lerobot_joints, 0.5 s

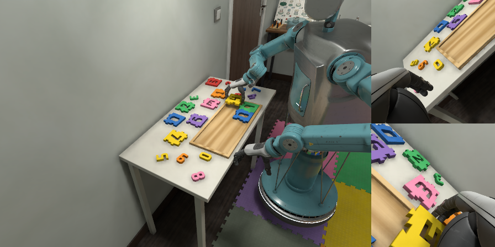R joints 52 44 -73 134 14 -109 101, 413 -195 51, 2 0 -100, 88 -48 2, 83, tips 15 -2 124, 21 96 126, 4 96 125. L joints 51 98 -64 124 80 -30 1, 409 381 104, 0 1 -100, -88 48 0, 96, tips 15 12 123, 21 -106 124, 4 -106 125. Torso joints 234. Base. Camera 577 973 766, 9 -79 -61, -100 -7 -7
{"right_j1.pos": 52.0, "right_j2.pos": 43.8, "right_j3.pos": -73.4, "right_j4.pos": 134.2, "right_j5.pos": 14.2, "right_j6.pos": -109.4, "right_j7.pos": 101.0, "right_grip.pos": 86, "right_thumb_x.pos": 14.9, "right_thumb_y.pos": -2.0, "right_thumb_z.pos": 124.1, "right_index_x.pos": 21.0, "right_index_y.pos": 95.8, "right_index_z.pos": 125.6, "right_middle_x.pos": 4.1, "right_middle_y.pos": 96.2, "right_middle_z.pos": 125.2, "left_j1.pos": 50.8, "left_j2.pos": 97.9, "left_j3.pos": -63.7, "left_j4.pos": 123.8, "left_j5.pos": 80.3, "left_j6.pos": -30.2, "left_j7.pos": 1.4, "left_grip.pos": 100, "left_thumb_x.pos": 15.2, "left_thumb_y.pos": 12.0, "left_thumb_z.pos": 123.1, "left_index_x.pos": 21.2, "left_index_y.pos": -105.7, "left_index_z.pos": 124.2, "left_middle_x.pos": 4.1, "left_middle_y.pos": -106.2, "left_middle_z.pos": 125.3, "t1.pos": 234.3, "forward.pos": 0.0, "left.pos": 0.0, "turn_left.pos": 0.0}

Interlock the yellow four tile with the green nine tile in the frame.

{"right_j1.pos": 50.5, "right_j2.pos": 43.5, "right_j3.pos": -73.8, "right_j4.pos": 133.1, "right_j5.pos": 12.3, "right_j6.pos": -108.1, "right_j7.pos": 102.6, "right_grip.pos": 70, "right_thumb_x.pos": 14.9, "right_thumb_y.pos": 2.1, "right_thumb_z.pos": 125.1, "right_index_x.pos": 21.0, "right_index_y.pos": 94.5, "right_index_z.pos": 125.8, "right_middle_x.pos": 4.1, "right_middle_y.pos": 95.0, "right_middle_z.pos": 125.2, "left_j1.pos": 50.8, "left_j2.pos": 97.9, "left_j3.pos": -63.7, "left_j4.pos": 123.8, "left_j5.pos": 80.3, "left_j6.pos": -30.1, "left_j7.pos": 1.4, "left_grip.pos": 100, "left_thumb_x.pos": 15.2, "left_thumb_y.pos": 12.0, "left_thumb_z.pos": 123.1, "left_index_x.pos": 21.2, "left_index_y.pos": -105.7, "left_index_z.pos": 124.2, "left_middle_x.pos": 4.1, "left_middle_y.pos": -106.2, "left_middle_z.pos": 125.3, "t1.pos": 234.3, "forward.pos": 0.2, "left.pos": 0.2, "turn_left.pos": 0.0}
